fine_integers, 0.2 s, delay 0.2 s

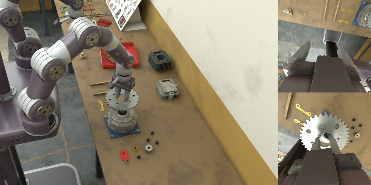R 434 -45 169, 0 0 -100, 71 -71 0, 34. L 285 217 312, 1 1 -100, -1 -100 -1, 94. Base. Camera 87 -1026 1199, 29 66 -69, 94 -32 9
43377,-4533,16871,-29020,-11971,-4,3363,28492,21719,31177,-31308,127,-114,9400,0,0,0

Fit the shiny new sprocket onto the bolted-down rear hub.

43383,-4280,17093,-29053,-11989,24,3900,28487,21987,31124,-31346,122,-119,9400,-133,-1941,-1
